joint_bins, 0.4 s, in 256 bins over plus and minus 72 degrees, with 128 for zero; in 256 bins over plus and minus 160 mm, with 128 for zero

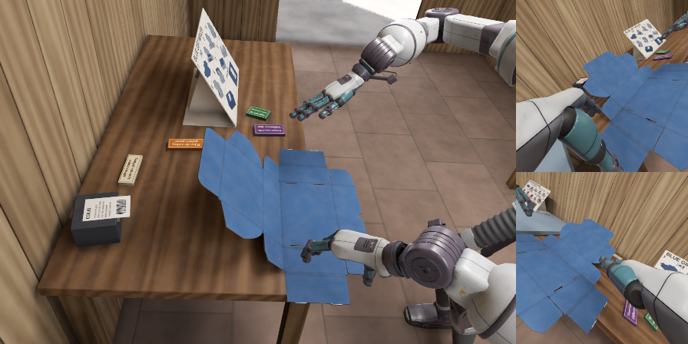R joints 50 75 -30 133 52 -54 43, 595 -268 910, 9 16 -98, 95 27 13, 35, tips 72 128 92, 38 177 119, 7 190 126. L joints 64 72 -40 121 70 -48 17, 654 284 910, 6 -18 -98, -88 46 -14, 117, tips 29 8 154, 30 -128 154, 6 -132 154. Torso joints 413. Base. Camera 900 818 1673, -6 -74 -67, -100 2 7

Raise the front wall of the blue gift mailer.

128 128 128 128 128 128 128 99 147 98 147 125 113 142 128 114 139 128 128 128 128 128 128 128 255 126 128 128 128 128 128 128 128 128 128 128 128 128
